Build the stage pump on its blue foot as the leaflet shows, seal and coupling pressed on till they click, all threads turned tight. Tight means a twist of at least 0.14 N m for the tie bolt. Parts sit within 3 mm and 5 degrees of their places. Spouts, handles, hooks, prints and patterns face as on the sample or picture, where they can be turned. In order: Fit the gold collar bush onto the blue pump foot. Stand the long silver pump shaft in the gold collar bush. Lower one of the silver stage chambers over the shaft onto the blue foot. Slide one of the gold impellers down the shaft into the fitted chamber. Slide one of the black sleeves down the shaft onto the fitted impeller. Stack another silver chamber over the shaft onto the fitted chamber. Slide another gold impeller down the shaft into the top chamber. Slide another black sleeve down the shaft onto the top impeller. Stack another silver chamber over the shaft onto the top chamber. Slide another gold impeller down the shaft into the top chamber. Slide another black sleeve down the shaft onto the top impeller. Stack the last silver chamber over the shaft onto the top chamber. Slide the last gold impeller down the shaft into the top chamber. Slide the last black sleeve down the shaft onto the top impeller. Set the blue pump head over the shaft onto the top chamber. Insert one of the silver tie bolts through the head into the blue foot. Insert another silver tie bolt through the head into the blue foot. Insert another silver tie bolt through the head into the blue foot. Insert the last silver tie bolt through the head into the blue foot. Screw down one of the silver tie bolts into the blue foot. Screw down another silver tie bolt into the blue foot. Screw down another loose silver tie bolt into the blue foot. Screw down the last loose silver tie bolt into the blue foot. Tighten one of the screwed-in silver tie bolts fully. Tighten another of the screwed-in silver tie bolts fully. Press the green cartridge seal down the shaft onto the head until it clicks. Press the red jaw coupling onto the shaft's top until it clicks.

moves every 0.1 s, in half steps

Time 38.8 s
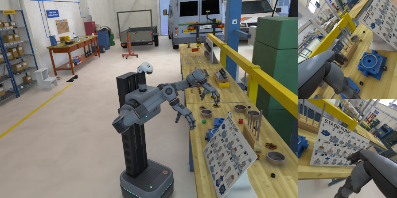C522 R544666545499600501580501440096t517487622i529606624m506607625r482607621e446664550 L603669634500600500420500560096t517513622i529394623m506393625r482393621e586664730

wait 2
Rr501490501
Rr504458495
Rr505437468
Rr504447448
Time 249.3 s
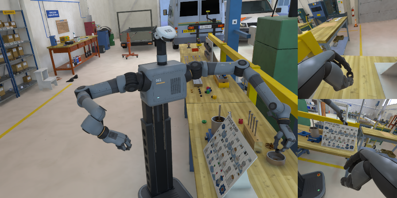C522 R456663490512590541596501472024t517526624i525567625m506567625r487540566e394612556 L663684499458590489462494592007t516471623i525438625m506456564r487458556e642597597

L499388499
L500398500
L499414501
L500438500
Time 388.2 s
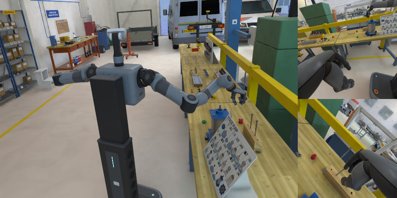C522 R647665602508600501598492519023t517527623i525567624m506566624r487540566e549630539 L388663706511591459404499473015t517476624i525431625m506456575r487460567e325611641

R585530475500468498500e527484524
R585530475500470498500
R579526477500472498500
R567522480502476498500
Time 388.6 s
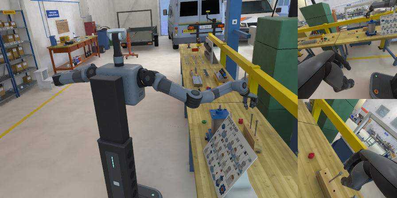C522 R664671597507600503592492540023t517527623i525567624m506566624r487540566e556626547 L388663706511591459404499473015t517476624i525431625m506456575r487460567e325611641

R547514487500484498500
R528508492500490498500
R514502495
hold
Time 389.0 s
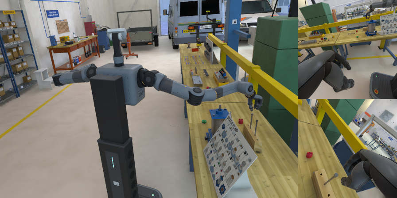C522 R670673596508600504589491545023t517527623i525567624m506566624r487540566e560625553 L388663706511591459404499473015t517476624i525431625m506456575r487460567e325611641

hold
hold
R498506504
R499514510
R497522516500500498500
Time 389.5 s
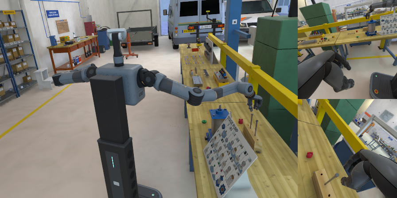C522 R670674597508600504589491545023t517527623i525567624m506566624r487540566e560626554 L388663706511591459404499473015t517476624i525431625m506456575r487460567e325611641

R497530520
R497532516
R499532510500502500500
R500530504
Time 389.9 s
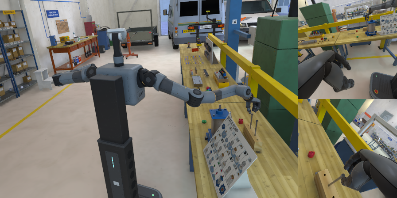C522 R669681600509600504589491545023t517527623i525567624m506566624r487540566e560629556 L388663706511591459404499473015t517476624i525431625m506456575r487460567e325611641

R500524502t500502500i500498500m500498500
R498518500t500504500i500496500m500495500
R500512500
R500504500t500504500i500496500m500495500
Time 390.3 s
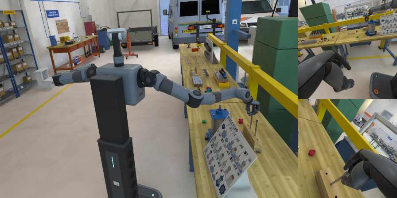C522 R669685600509600504589491545016t517530623i525564624m506563624r487540566e560631557 L388663706511591459404499473015t517476624i525431625m506456575r487460567e325611641

Rt500503500i500496500m500495500
Rt500503500i500496500m500495500
Rt500503500i500495500m500495500
Rt500501500i500495500m500499500
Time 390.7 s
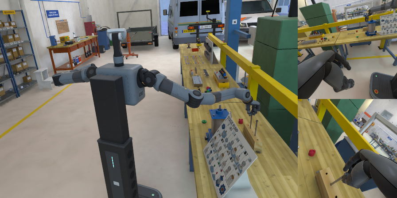C522 R669685600509600504589491545009t517533623i525559625m506558625r487540566e560631557 L388663706511591459404499473015t517476624i525431625m506456575r487460567e325611641

Rt500499500i500495500
Ri500495500
R500498500t500501500i500498500m500499500
R500492500t501514496i500496498m500493497r500500499
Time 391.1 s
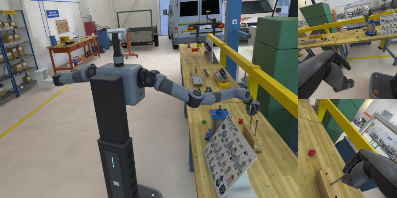C522 R669685600509600504589491545008t517531624i524555625m506558625r487540566e560631557 L388663706511591459404499473015t517476624i525431625m506456575r487460567e325611641

R500480498t502524492i499492496m500489495r500500497
R500464500t502520493m500491495
R500446500t502521492i499490496m500489495r500500497
R498434500t503521491i499489495m500488494r500500497
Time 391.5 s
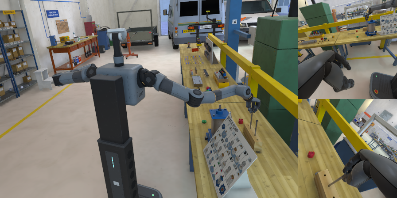C522 R669678600509600504589491544003t517536623i524555624m506557624r487540564e560628555 L388663706511591459404499473015t517476624i525431625m506456575r487460567e325611641

R498428500t503524490i499488495m500487494r500500497
R500434500t503526488i499486493m500486492r500500497
R500448500t504528487i499485493m500485492r500500497e506472492
R500468500
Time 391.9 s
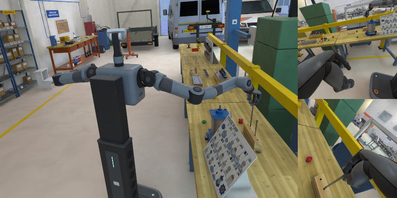C522 R669665600509600504589491545002t517537623i524554624m506556624r487540560e561623552 L388663706511591459404499473015t517476624i525431625m506456575r487460567e325611641

R500484500r500501498
hold
hold
R500490500r500501499
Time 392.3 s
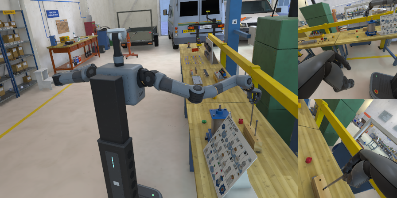C522 R669663600509600504589491545002t517537623i524554624m506556624r487541558e561621552 L388663706511591459404499473015t517476624i525431625m506456575r487460567e325611641

R500478500
R498456500
R498438500
R498416500
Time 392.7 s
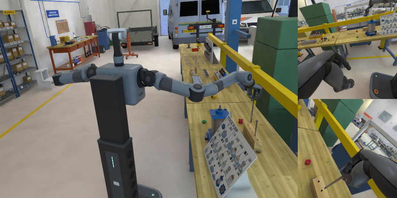C522 R669654600509600504589491545002t517537623i524554624m506556624r487542557e562618552 L388663706511591459404499473015t517476624i525431625m506456575r487460567e325611641

R500400500
R498390500
R498388502
R498388502500498502500
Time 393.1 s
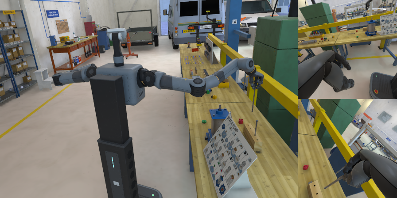C522 R669632600509600504589490545002t517537623i524554624m506556624r487542557e564609553 L388663706511591459404499473015t517476624i525431625m506456575r487460567e325611641

R494392500e509442512
R480406501500494500500
R464426504500490500500
R442452507500486500500
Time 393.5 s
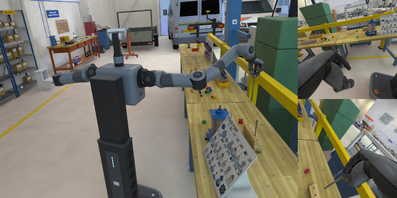C522 R665612601508600504587491549002t517537623i524554624m506556624r487542557e565601554 L388663706511591459404499473015t517476624i525431625m506456575r487460567e325611641

R424474506500482500500
R406494507500478500500
R394506508498474502500
R388512508498474502500e468562464
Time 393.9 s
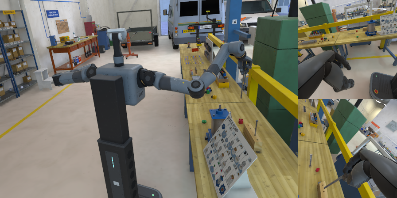C522 R649609603508600505580490560002t517537623i524554624m506556624r487542557e560613546 L388663706511591459404499473015t517476624i525431625m506456575r487460567e325611641

R388514510500472502500e466554466
R388514510500472502500
R388514510500472502500
R388518510500472502500
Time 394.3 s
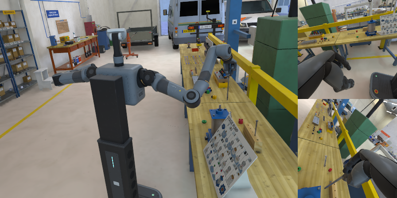C522 R622612605507600507564490576002t517537623i524554624m506556624r487542557e553625540 L388663706511591459404499473015t517476624i525431625m506456575r487460567e325611641

R393522512500472502500
R405526512500472502500
R422532509498472502500
R452538507498474502500
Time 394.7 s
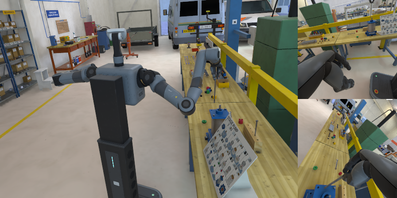C522 R602617607506600507548491587002t517537623i524554624m506556624r487542557e545635537 L388663706511591459404499473015t517476624i525431625m506456575r487460567e325611641

R478540505500478502500
R502540502500484502500
R514536499498488500500
R514526499
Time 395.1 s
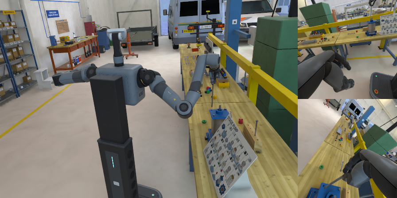C522 R601625607505600507536491593002t517537623i524554624m506556624r487542557e542639537 L388663706511591459404499473015t517476624i525431625m506456575r487460567e325611641

R506516500500498500500
R502508500
R500504500
hold
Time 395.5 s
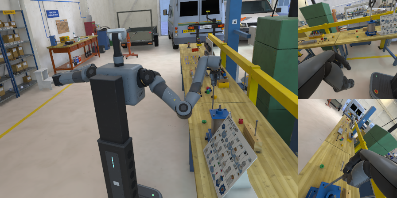C522 R602628607505600507535491593002t517537623i524554624m506556624r487542557e541639537 L388663706511591459404499473015t517476624i525431625m506456575r487460567e325611641

hold
hold
R498502502
R496502506
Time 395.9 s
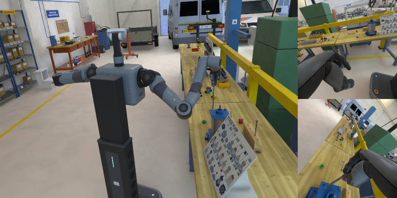C522 R602628608505600507535491593002t517537623i524554624m506556624r487542557e541640537 L388663706511591459404499473015t517476624i525431625m506456575r487460567e325611641

R497506512
R495508516
R495510516
R497510512
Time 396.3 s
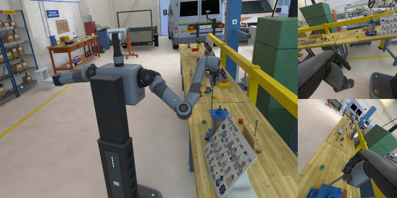C522 R601630611505600507535492593002t517537623i524554624m506556624r487542557e541640538 L388663706511591459404499473015t517476624i525431625m506456575r487460567e325611641

R498510508
R498510502t503527488r500501499e494500494
R498510500
R500510500
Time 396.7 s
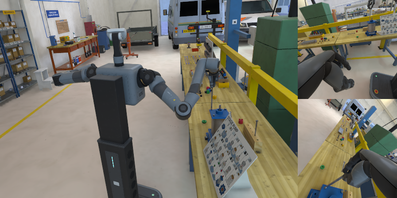C522 R600632612505600507535492593002t517537623i524554624m506556624r486543556e540640537 L388663706511591459404499473015t517476624i525431625m506456575r487460567e325611641

R500508500
hold
hold
R500500500
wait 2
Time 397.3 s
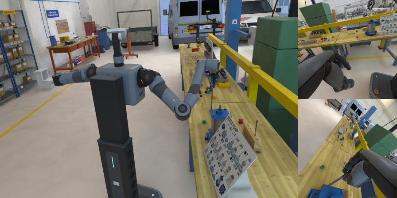C522 R600633612505600507535491593002t516537623i524554624m506556624r486543556e540641537 L388663706511591459404499473015t517476624i525431625m506456575r487460567e325611641

R500502498
R498508498
R498524498502500498500
R498540496
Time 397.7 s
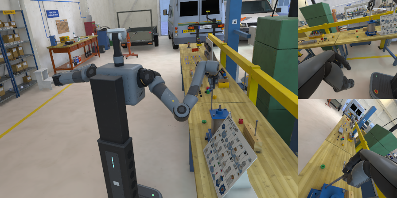C522 R600637611506600508535490593002t516537623i524554624m506556624r486543556e538642537 L388663706511591459404499473015t517476624i525431625m506456575r487460567e325611641

R498560498
R500576500
R500586500
R500588500
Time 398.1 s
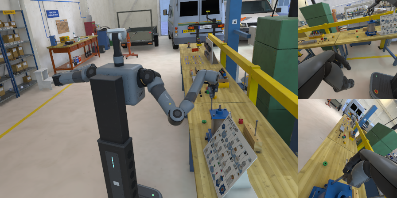C522 R600654611505600508535490593002t516537623i524554624m506556624r486543556e530648535 L388663706511591459404499473015t517476624i525431625m506456575r487460567e325611641

R500582500
R500572500
R500554500
R500536500
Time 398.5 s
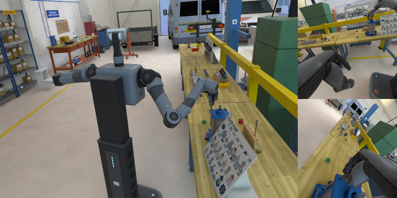C522 R600668611505600508535490593002t516537623i524554624m506556624r486543556e524652536 L388663706511591459404499473015t517476624i525431625m506456575r487460567e325611641

R498520500
R498508498
R500502500
Rt505527488m500484491
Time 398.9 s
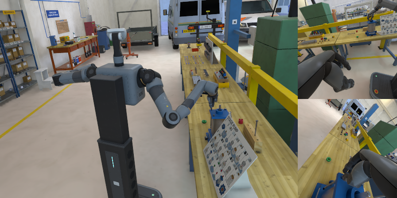C522 R600670611505600508535490593002t516537623i524554624m506556624r486543556e522652536 L388663706511591459404499473015t517476624i525431625m506456575r487460567e325611641

hold
hold
R500500500
R500504500
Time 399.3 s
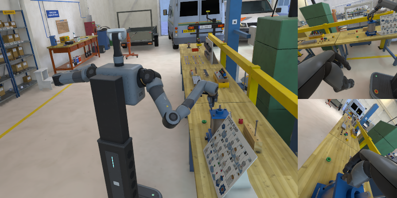C522 R600670611506600508535490593002t517537623i524554624m506556624r486543556e522652536 L388663706511591459404499473015t517476624i525431625m506456575r487460567e325611641

R500510500502500498500
R500514500
R498514500
R500512500
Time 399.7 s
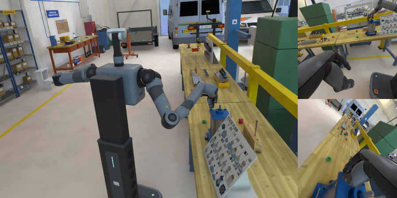C522 R600673611506599509535489593002t517537623i524554624m506556624r486543556e521653536 L388663706511591459404499473015t517476624i525431625m506456575r487460567e325611641

R500508500
R500504500
R500504498
hold
hold
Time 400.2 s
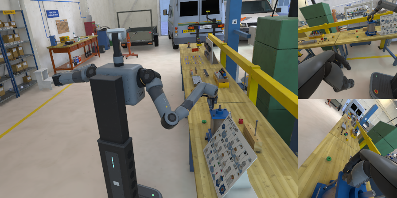C522 R600673611507599509535489593002t517537623i524554624m506556624r486543556e521653536 L388663706511591459404499473015t517476624i525431625m506456575r487460567e325611641

hold
R500502500
R500500500
R502496500
R500492500
R500490500
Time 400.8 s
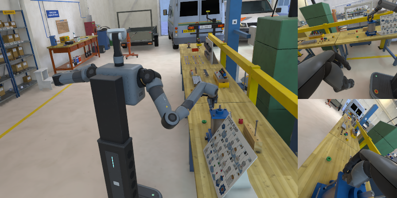C522 R600673611506599509535489593002t517537623i524554624m506556624r486543556e521653536 L388663706511591459404499473015t517476624i525431625m506456575r487460567e325611641

R500492500
hold
hold
hold
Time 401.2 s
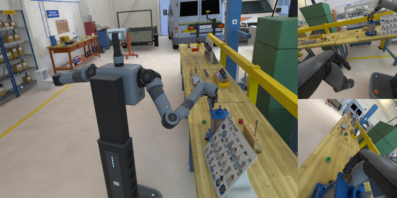C522 R600672611506599509535489593002t517537623i524554624m506556624r486543556e521653536 L388663706511591459404499473015t517476624i525431625m506456575r487460567e325611641

hold
hold
R500500500498500502500
hold
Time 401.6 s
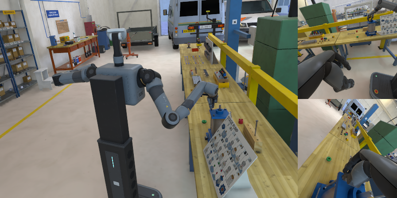C522 R600672611506600508535490593002t517537623i524554624m506556624r486543556e522653536 L388663706511591459404499473015t517476624i525431625m506456575r487460567e325611641

hold
R500500502498500502500t503527488m500485492
hold
hold
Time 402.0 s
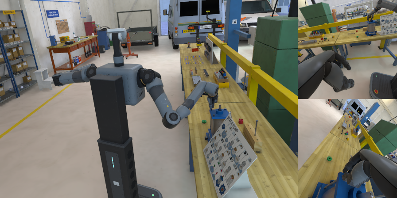C522 R600672611504600507535492593002t517537623i524554624m506556624r486543556e523653536 L388663706511591459404499473015t517476624i525431625m506456575r487460567e325611641

hold
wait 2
R500502500
R500504500498500498500
R500506498
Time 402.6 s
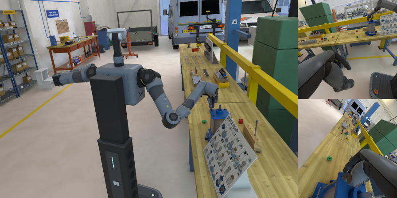C522 R600673611505600507535492593002t517537623i524554624m506556624r486543556e523653536 L388663706511591459404499473015t517476624i525431625m506456575r487460567e325611641

R500508498
R500508500
R500504500
R500502500
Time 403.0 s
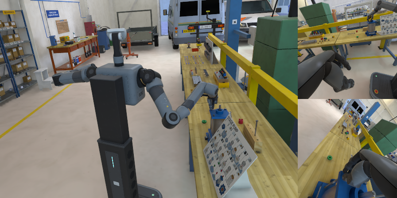C522 R600674611505600506535492593002t517537623i524554624m506556624r486543556e522653536 L388663706511591459404499473015t517476624i525431625m506456575r487460567e325611641

hold
hold
hold
R500500500t504533483i499482491m500482489
R500502500t505535482m500481489
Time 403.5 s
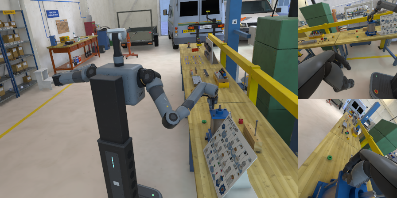C522 R600674611505600506535492593002t517537623i524554624m506556624r486543556e522653536 L388663706511591459404499473015t517476624i525431625m506456575r487460567e325611641

R500504500t505536481i498480491m500479488
R500506500t504528487i499485493m500484491
Rt501510497i500495498m500494498
Rt500499500i500501500m500501500
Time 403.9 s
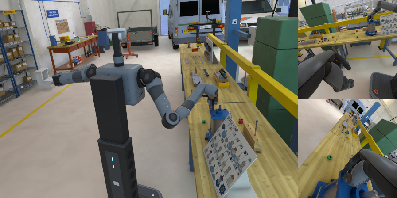C522 R600675611505600506535492593002t516536623i524554624m506556624r486543556e522653536 L388663706511591459404499473015t517476624i525431625m506456575r487460567e325611641

Rt500499500i500501500m500501500
Rt500498500i500502500m500501499
Ri500502499m500501499
Rt500494500i501507500m500505499r500499502
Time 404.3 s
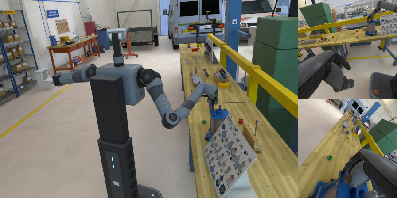C522 R600675611505600506535492593007t516535623i524557624m506559625r486543556e522653536 L388663706511591459404499473015t517476624i525431625m506456575r487460567e325611641

Rt501493500i501508500m500506499r500499505
Rt501492501i501509501m500506500r500499505
Rt501493501i500504500m500503500r500499505
R500500500i500501500m500500501r500499505
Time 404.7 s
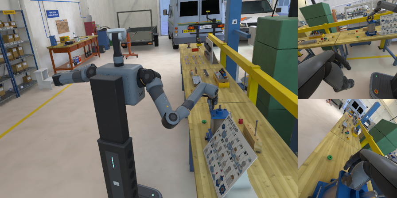C522 R600675611505600506535492593020t517529623i525566624m506566624r487542561e522653536 L388663706511591459404499473015t517476624i525431625m506456575r487460567e325611641

R500498500t500495501i500499500r500499505
R500492500
R500478500t500498501
R500460500t500503500
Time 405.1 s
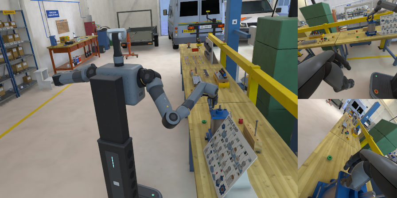C522 R600673611505600506535492593024t517524624i525565624m506565625r487541566e522653536 L388663706511591459404499473015t517476624i525431625m506456575r487460567e325611641

R500438500t500505500
R500426500
R500436500
R500456500
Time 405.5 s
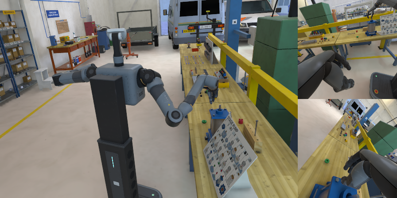C522 R600659611506600506535492593019t517529624i525565624m506565625r487541566e527649535 L388663706511591459404499473015t517476624i525431625m506456575r487460567e325611641

R500478500
hold
hold
hold
R504494498500502500500t500498500i500502501m500502500
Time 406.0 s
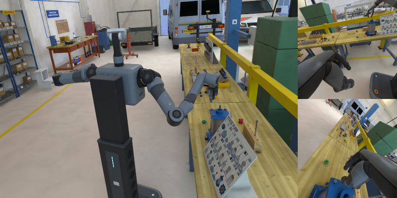C522 R600656611505600506535492593019t517529624i525565624m506565625r487541566e529649535 L388663706511591459404499473015t517476624i525431625m506456575r487460567e325611641

R510488493500506500500i500502501
R527484482500510502500i500501500
R547484473502516502500
R566488462502520500500
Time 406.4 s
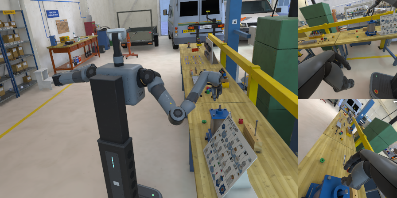C522 R608653607505600507544492589022t517527624i525566625m506567625r487541566e531647536 L388663706511591459404499473015t517476624i525431625m506456575r487460567e325611641

R579494453500524500500
R585498449500526500500
R585500449500524500500
R585502447500524498500
